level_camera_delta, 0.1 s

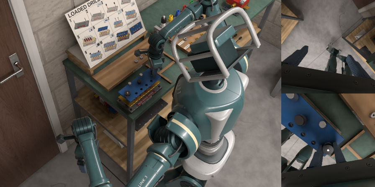R 111 1179 1045, 0 100 -1, -23 1 97, 29. L -154 1100 543, 0 100 0, 19 0 98, 110. Base. Camera 1286, 3 79 61, 100 -4 0

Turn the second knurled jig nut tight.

R500500502500502500496 L500500500 B500500500
